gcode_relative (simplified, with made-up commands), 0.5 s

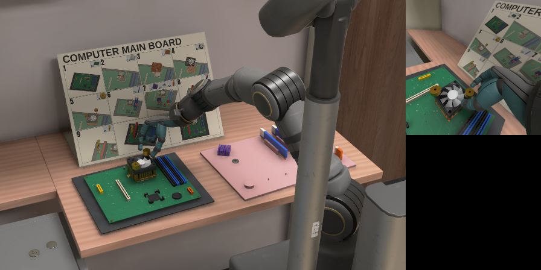R 533 249 942, -19 46 -87, 92 38 0, 20, tips 12 17 104, 13 63 106, 5 37 62. Base. Camera -779 674 1831, 78 -34 -52, -40 -92 1

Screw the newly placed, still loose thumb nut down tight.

G91 G1 X2.2 Y0.2 Z-1.1 A0.0 B0.0 C0.0 S12.7
M100 (thumb) 0.7 5.2 0.0
M100 (index) 0.0 -6.4 0.5
